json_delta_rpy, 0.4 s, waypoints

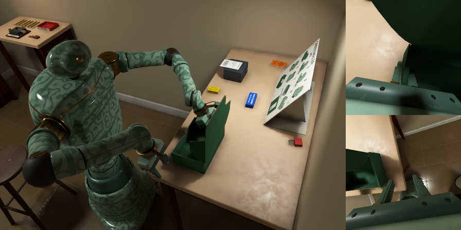R 491 -176 160, 19 11 -98, -14 -98 -14, 50. L 622 172 24, 53 -9 -85, -16 -99 0, 9. Base. Camera 810 -661 983, -31 65 -69, 94 33 -12

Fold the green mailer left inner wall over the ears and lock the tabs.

{"right": {"position": {"x": 6.8, "y": 15.5, "z": 6.7}, "rotation": {"roll": 7.3, "pitch": 1.7, "yaw": -16.9}, "grip": 0.36}, "left": {"position": {"x": 0.7, "y": 0.3, "z": -2.3}, "rotation": {"roll": -0.1, "pitch": -1.1, "yaw": 0.1}, "grip": 0.06}, "base": {"forward": 0.0, "left": 0.1, "turn_left": 0.1}}
